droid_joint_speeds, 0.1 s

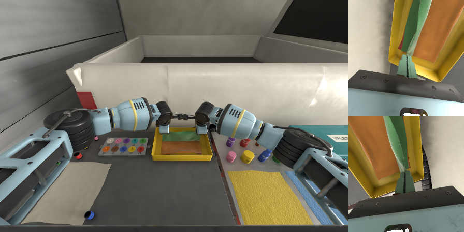R joints 82 25 -81 78 57 -76 -36, 596 -141 120, 32 0 -95, 95 1 32, 2. L joints 95 11 -101 68 70 -67 -26, 598 49 122, 33 1 -94, -94 0 -33, 2. Torso joints 500. Base. Head 0 40. Camera 122 0 635, 77 0 -64, 0 -100 0

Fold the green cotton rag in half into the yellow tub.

[-0.12, 0.08, -0.03, 0.18, -0.07, 0.02, 0.12, 1.00, -0.10, 0.02, -0.04, 0.13, -0.08, 0.00, 0.14, 0.99, 0.000, 0.000, 0.000, 0.00, 0.00, 0.00]
